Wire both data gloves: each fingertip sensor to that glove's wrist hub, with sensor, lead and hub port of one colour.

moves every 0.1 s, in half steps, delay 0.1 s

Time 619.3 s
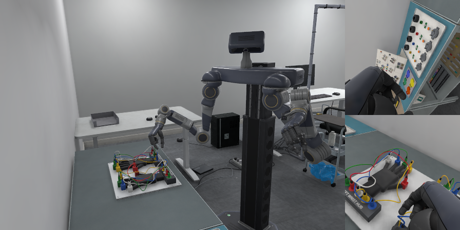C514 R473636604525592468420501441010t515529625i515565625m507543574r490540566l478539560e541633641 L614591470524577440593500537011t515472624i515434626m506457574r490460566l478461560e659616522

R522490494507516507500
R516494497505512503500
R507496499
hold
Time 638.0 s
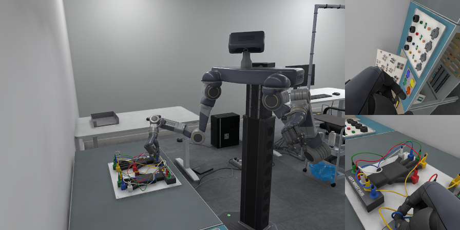C514 R468650605540586467436500423000t514541623i521548624m507545563r490543556l478541551e534632632 L614591470524577440593500537011t515472624i515434626m506457574r490460566l478461560e659616522

hold
R499500501t504516494
R500500503t504510496i499494496m500499503r500499502l501500501
R500502503500500500500t503498500i496507501m500498507r500497504l501499503
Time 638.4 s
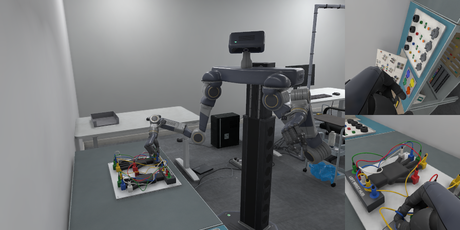C514 R469650605540586467436500423000t512541623i521547623m507545563r490543556l478541551e534632632 L614591470524577440593500537011t515472624i515434626m506457574r490460566l478461560e659616522

Rt503491501i495514502m500500508r500498508l500498505
Rt503490501i496514502m500500506r500499505l500499504
R498500504t501492501i497513502m500500505
R497496505t500497501i497509501m499500502r500500502l500500502
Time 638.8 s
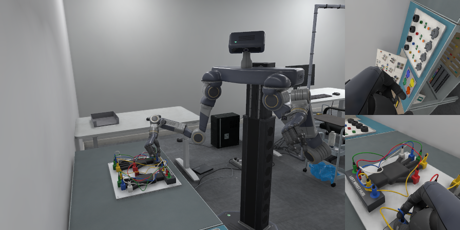C514 R469650605540586467436501423002t515535624i516558625m507544571r490540563l478540556e534632632 L614591470524577440593500537011t515472624i515434626m506457574r490460566l478461560e659616522

R496492504m499500502
R494490503m500500501r500500502l500500502
R496492501i499501500
R499498501i499500500r500500501l501500501
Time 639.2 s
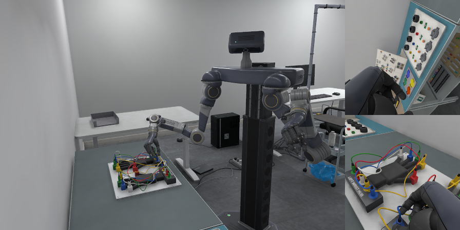C514 R467649606540586467436500423009t515531625i515566626m506544574r490540565l478540558e532631632 L614591470524577440593500537011t515472624i515434626m506457574r490460566l478461560e659616522

R500502503i499499500l501499501
Ri499498500
hold
Ri500497500
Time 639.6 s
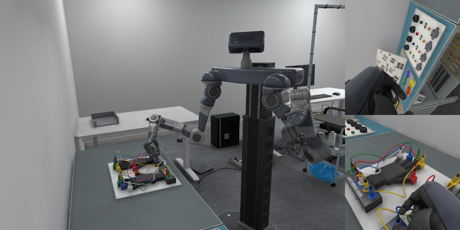C514 R467649606540586467436500423008t515531625i515565626m507544575r490540566l479539559e532631632 L614591470524577440593500537011t515472624i515434626m506457574r490460566l478461560e659616522

hold
Rt500505500i501494500
R501502499t500506500i501493500
Rt500506500i501493500
R500502500t500506499i501492499
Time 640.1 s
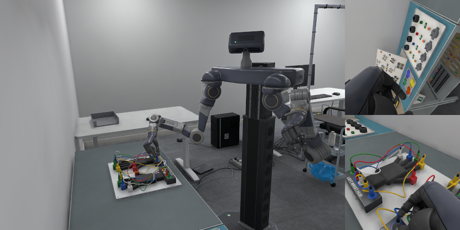C514 R467649606540586467436500424001t515535625i516559626m507544575r490540566l479539559e532631632 L614591470524577440593500537011t515472624i515434626m506457574r490460566l478461560e659616522

Rt500506499
Rt500506498i501493498m500500499
Rt501515495i503484494m500500497r500500498l500501498
R501504501t502523491i504476490r500500497l501500497
R503506503t502524490i504475489m500500497l501500497
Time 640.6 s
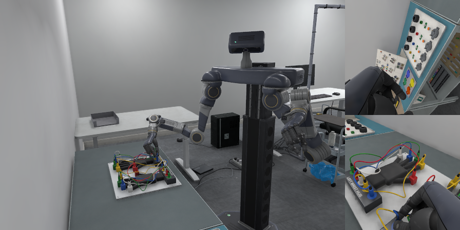C514 R467649605539586467436500423000t515538625i517554626m507544573r490540565l479539558e532631632 L614591470524577440593500537011t515472624i515434626m506457574r490460566l478461560e659616522

R503510503m500500497r500500497l501500498
R504516502m500500497r500500497l500500498
R504518502m500500497l500500498
R504522502503500497500m500500497r500500497l500500498
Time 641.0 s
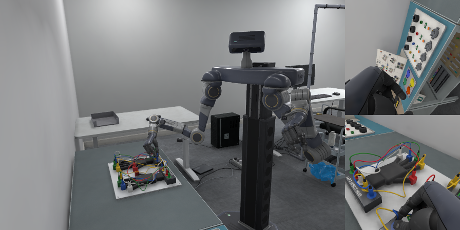C514 R467650605539586467436499424000t515539625i517554626m507544569r490540561l479539555e532631632 L614591470524577440593500537011t515472624i515434626m506457574r490460566l478461560e659616522

R504522502
Rm500500497r500501497l500501498
hold
Rm500500497l500501498
Rm500501498r499501498l500501499
hold
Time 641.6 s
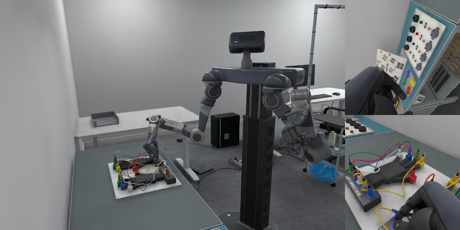C514 R466650606539586467435500424000t516539625i517553626m507544565r491541558l479540552e532631632 L614591470523577440593500537011t515472624i515434626m506457574r490460566l478461560e659616522

hold
R507526502t502526488i504473486r500502499l500501499
R508532500t502527488i504472486
R508532500t501524490i503475488
R508532500t500519493i502481492r500500501l500500501
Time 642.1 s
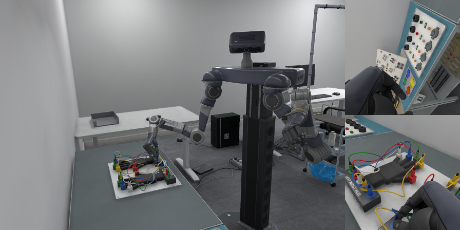C514 R466650606538586467435499424000t517539624i517553626m507545563r490543556l478542551e532631632 L614591470523577440593500537011t515472624i515434626m506457574r490460566l478461560e659616522

Rt499513496i501487495m500500502r500499502l501499502
Rt498509498i499491497m500499503r500499503l501499503
Rm500499504r500499503l501499503
Rt498509497m500499504r500499503l500499503
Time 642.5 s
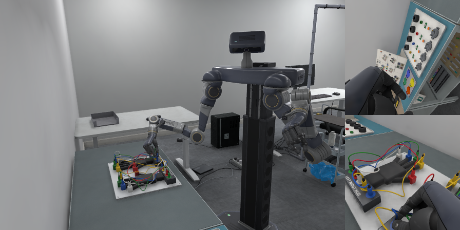C514 R466650606539586467435499424000t517538625i517554626m507544565r490542558l479541553e532631632 L614591470523577440593500537011t515472624i515434626m506457574r490460566l478461560e659616522

hold
hold
R507522502
R507510502501500499500
